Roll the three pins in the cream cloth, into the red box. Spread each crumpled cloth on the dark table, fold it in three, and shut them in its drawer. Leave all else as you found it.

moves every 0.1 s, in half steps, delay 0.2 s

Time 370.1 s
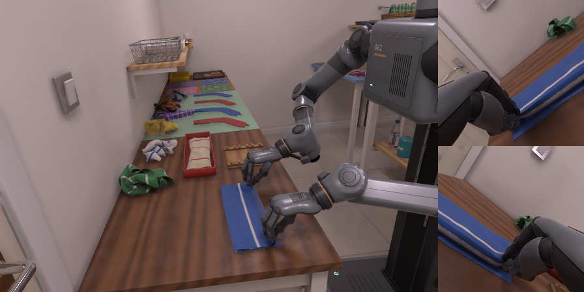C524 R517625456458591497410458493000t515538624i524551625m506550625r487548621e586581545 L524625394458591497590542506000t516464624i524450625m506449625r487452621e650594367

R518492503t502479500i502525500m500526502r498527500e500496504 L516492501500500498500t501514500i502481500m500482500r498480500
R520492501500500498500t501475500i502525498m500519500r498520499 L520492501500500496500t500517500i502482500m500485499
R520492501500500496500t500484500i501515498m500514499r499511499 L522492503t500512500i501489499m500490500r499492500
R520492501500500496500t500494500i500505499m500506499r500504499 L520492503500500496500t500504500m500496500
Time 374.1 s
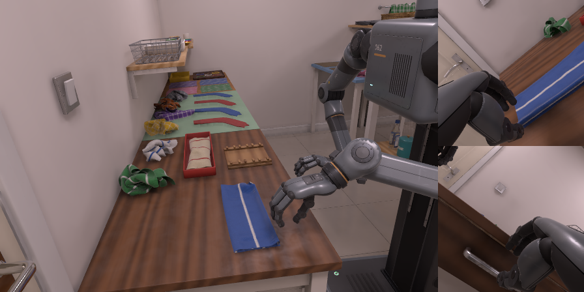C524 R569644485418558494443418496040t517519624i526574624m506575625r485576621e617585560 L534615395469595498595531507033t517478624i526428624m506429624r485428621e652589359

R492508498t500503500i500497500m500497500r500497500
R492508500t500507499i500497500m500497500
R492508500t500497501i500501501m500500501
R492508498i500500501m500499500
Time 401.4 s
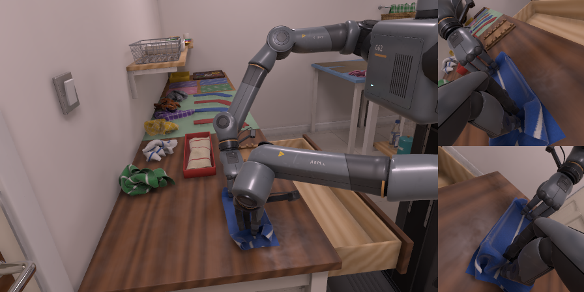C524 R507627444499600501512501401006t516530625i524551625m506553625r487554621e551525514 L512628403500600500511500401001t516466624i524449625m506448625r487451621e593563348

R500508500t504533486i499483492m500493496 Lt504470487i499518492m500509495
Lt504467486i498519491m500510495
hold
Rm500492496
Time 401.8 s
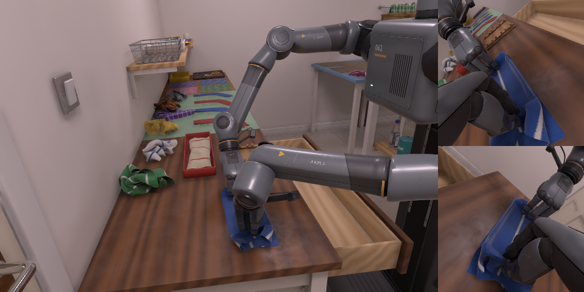C524 R507627444499600501512501401001t515534624i524551625m506551624r487547621e551525514 L512629403500600500511500401000t516464624i524450625m506450625r487453621e593563347

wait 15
Rt504527490i499486494m500495497r500503500 L500508496t504473488i499515493m500507496r500497500
R498508502t503510496i500501499m500506500r499507500 L500508494t502490495i500499499m500494499r499489501
R498508506t502491500i502518501m500515500r498526502 L500508492t500510499i502481501m500483500r498479502
R500508508t501483500i502520500m500518500r498528502 L500508492t500518500i502477500m500478501r498480500
R500506506t501480501i502518499m500517500r498518499 L500508492t500521501i502480500m500483500r499488499
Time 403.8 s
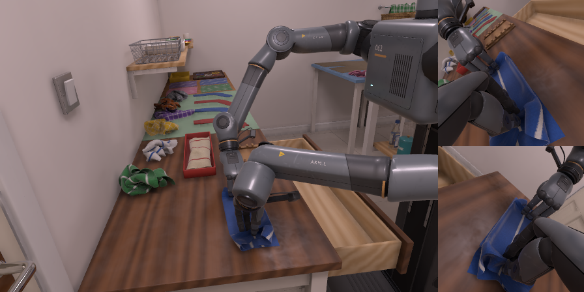C524 R507627444499600501512501401002t515535623i524553625m506553624r487550621e551526514 L512629403500600500511500401000t517464624i524449625m506448624r487449621e593563347

R500506506t500484500i502518498m500513500 L500508494t500515500i502480499m500484500r499492498
R498506508t500489500i501515499m500506501 L500508494t500510500i502484499m500487500r499494499
R498506508t500492500 L500508492i501487499m500490500
R498506508i500504500 L500506492t500507500
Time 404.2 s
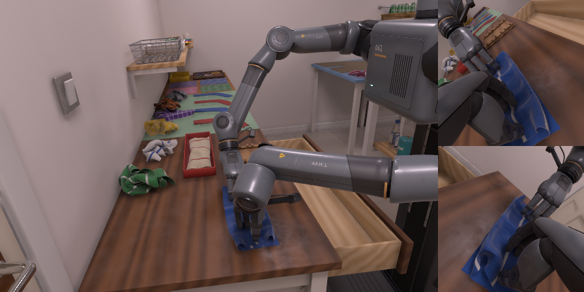C524 R507628445499600501512501401035t517520623i526570624m506572624r485575622e551526515 L512629401500600500511500401032t517479623i526431624m506429624r485430621e593563347

R500506508t500505500i500499501r500497500 L502506492t500501501i500496501m500495501r500501500
R500506508t501516499i499492501m500498500 L500508492t501488499i500506501m500503500r500501500
R500508508t502525496i499486500m500495499 L500506490t502478496i499514500m500507500
R500508508t502526493i499484498m500493498 L502508492t503472492i499518498m500510499
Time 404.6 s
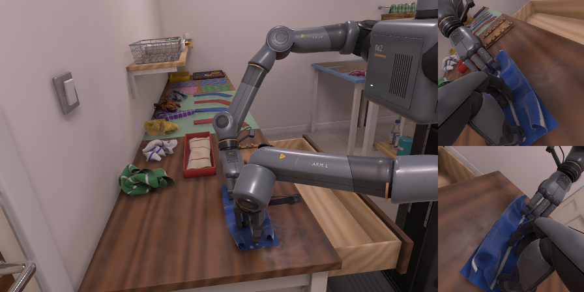C524 R506628447499600501512501401046t517516623i527582624m506575624r485575621e552525516 L513629400500600500511500401047t517481623i527417623m506419624r485425621e594563347

R498506508t501515496m500494499r500496500 L500506492t502480494m500508499r500502500
R498506508t500501500i500494499r500495500 L500506492t500495499i499507499m500506499r500504500
Rt499493504i500499501m500498501r501494500 Lt498527507i501492503m500498502r500499500
R500506504t499491504i500500501 L500504494i501488503
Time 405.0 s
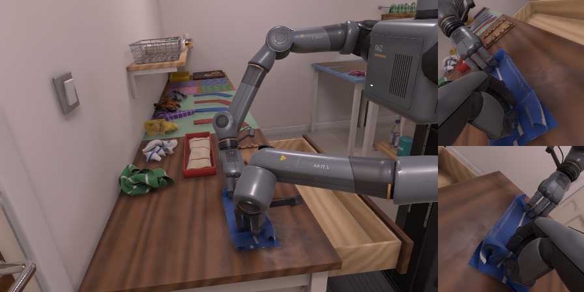C524 R506628448499600501512501401009t519543618i526569623m506568623r485572621e552526517 L513629399500600500511500401009t519455617i525432623m506426623r485426621e594563346

Rt499493503r500497500 Li501488502m500498502
Rr500497500 Lt499511501i501490501
Rt500496501 Lt499509501
Ri500501501 Lt499509500
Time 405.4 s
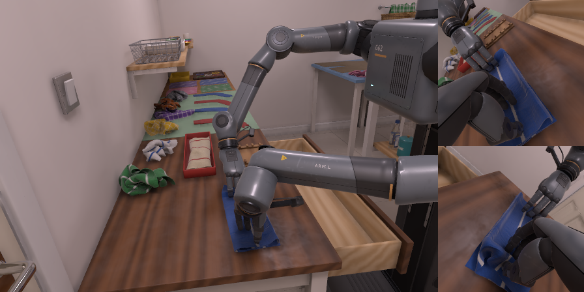C524 R506628448499600500512501401016t518536622i526569624m506567624r486566621e552526517 L513629398500600500511500401033t518475623i526428625m506425625r485426621e594563346

Rt499496501m500499501 Lt499509500
R500502502 L500502498t499510500
R500492502i500501500r500499500 L500494498
R498484502m500498500e501494512 L498484498i500498500
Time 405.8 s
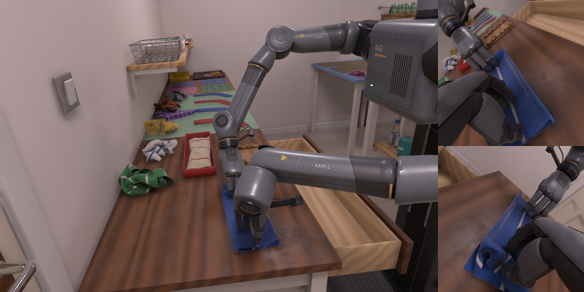C524 R506628448499600500512501401019t517532623i526569625m506567624r486564621e552526517 L513628399500600500511500401040t517480623i526423625m506425625r485425621e594563346

R498478502r500499500 L500476500t500499500i500502499
R502476502t500491501i500502500m500506500r499509500 L502474502t500496500i500505499m500501499
R502474500t500488500i500505500m500510500r499513500 L502476500t501495500
R500482498t500490500m500508500r499510500 L498484498
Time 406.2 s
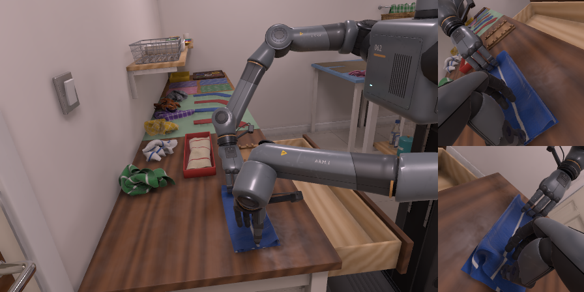C524 R506624449499600501512501401021t517530623i526570625m506566625r486563621e552524519 L513625398500600500511500401047t516486623i526422625m506424625r485425621e595561345

L498494500t500498500i500501500
hold
hold
R502500502500502500500t500502500m500499500 L502498500500498500500
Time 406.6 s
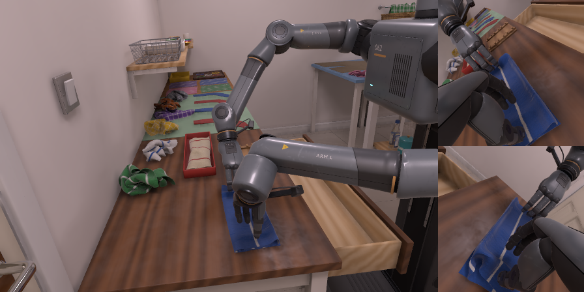C524 R506621449499600501512501401039t517519623i526574625m506575625r485575621e552521519 L513622398500600500512500401041t517482623i526425624m506425624r485425621e595560344

R504498500498510500500t500501500i500498500m500498500r500496500 L504496500500492500500t500496500i500504500m500505500r500505500
R504494500498518500500t501508499i500496499m500498499 L504494498500484500500
R506494500500522500500t500502500i500498500m500498500r500498500 L506494498500480500500t500496500i500504500
R506494500500524500500t500503500i500499500r500498500 L508492498502478500500t500497500i500501500m500501500
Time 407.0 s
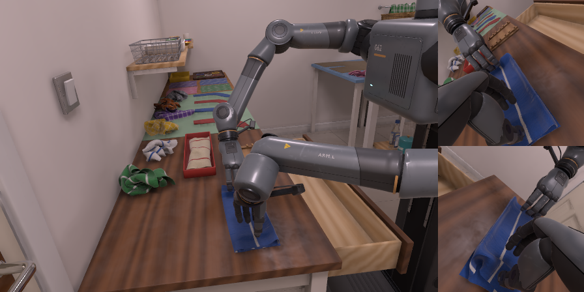C524 R507621449500600500507500400037t517520623i526574625m506574625r485573621e552521520 L513622398500600500516500401036t517480623i526427624m506428624r485428621e595560344

R508494500498528500500t501512498i499493499m500496499r500499500 L508492498502474500500t501489498i500506499m500503499
R508492500498530500500t500500501i500499500m500499500 L506492496500472502500t500499500i500501500m500501500
R508492502498530500500t501508498i500495499m500496499 L508494498500472502500t501493499i500505500m500502500
R508494500498530502500t499494501i500502501m500500501 L508494498500470500500t500504501i500498501m500498501
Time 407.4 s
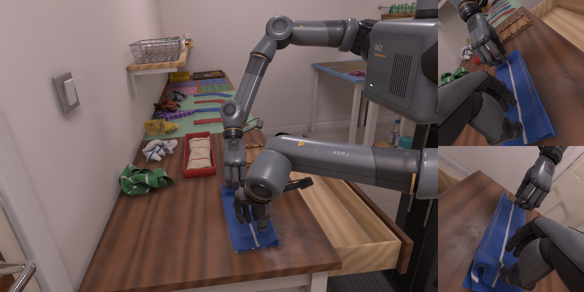C524 R508620449500600500488500401024t517529622i525568624m506570624r485570621e553518524 L514620398500600501533501406025t517473623i525432624m506431624r485430621e600559341

R510496500500532502500 L510494498500468500500
R510496500500534500500 L510494498500468500500
R510496498498534500500 L510494498500468502500i500499500
R508496498498534500500 L510496498502466502500
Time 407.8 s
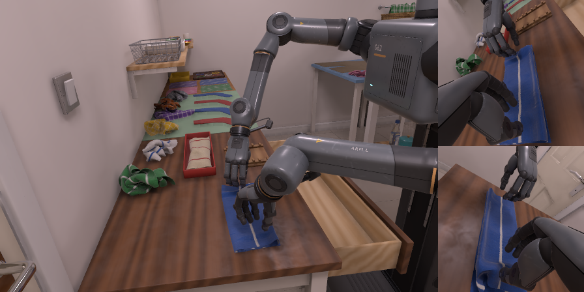C524 R509619449499600499467499405027t517526623i526569625m506570625r485570621e555515529 L516619397500600501551501414027t517474623i526431625m506430625r485430621e606557337

R510498500500536500500 L510498498502466500500e524496491
R510498500500536500500 L510500500500464500500e522502495
R508498500500536502500 L510502500500464502500
R510500498500534502500 L510502500500464502500
